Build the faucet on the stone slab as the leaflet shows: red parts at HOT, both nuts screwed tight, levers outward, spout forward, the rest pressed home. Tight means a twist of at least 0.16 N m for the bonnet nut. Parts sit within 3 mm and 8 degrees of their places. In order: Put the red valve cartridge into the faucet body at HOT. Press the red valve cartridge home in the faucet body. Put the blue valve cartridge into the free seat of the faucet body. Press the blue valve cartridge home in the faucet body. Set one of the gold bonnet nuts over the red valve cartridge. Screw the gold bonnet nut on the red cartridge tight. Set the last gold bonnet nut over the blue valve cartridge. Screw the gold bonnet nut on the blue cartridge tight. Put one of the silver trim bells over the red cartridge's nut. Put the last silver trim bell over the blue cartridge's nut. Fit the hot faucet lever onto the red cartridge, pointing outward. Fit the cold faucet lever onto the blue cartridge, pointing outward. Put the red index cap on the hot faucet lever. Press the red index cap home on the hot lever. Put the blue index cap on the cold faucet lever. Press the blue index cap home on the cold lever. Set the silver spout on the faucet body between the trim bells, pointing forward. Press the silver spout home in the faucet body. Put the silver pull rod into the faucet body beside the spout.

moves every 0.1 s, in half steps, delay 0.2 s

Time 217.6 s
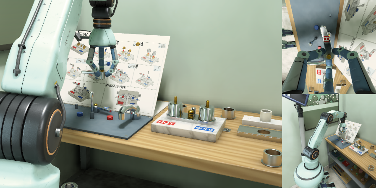C515 R475560538499600500576501565020t500482645i515509646m485509645e465484452

R618510455501500502500
R615516455
R613516456
R613518456
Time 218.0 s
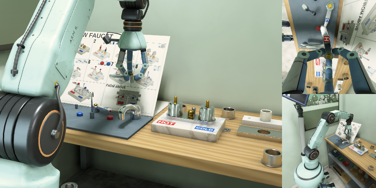C515 R500562528498600501576501565020t500482645i515509646m485509645e474482447

R608516459500498500500
R589512465
R562508475
R532504488
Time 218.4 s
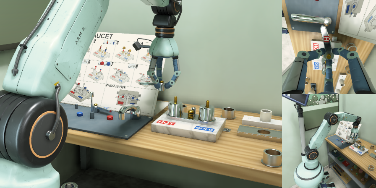C515 R524566519497600501575501566020t500482645i515509646m485509645e483484445

R511502496
hold
hold
hold
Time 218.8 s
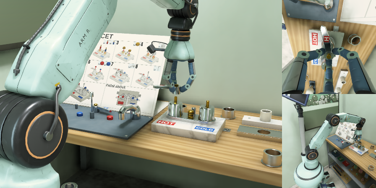C515 R530567516498600501575501566020t500482645i515509646m485509645e484485445

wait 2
R498500497500502500500
R497504495499504503500
R498514497
R500526500
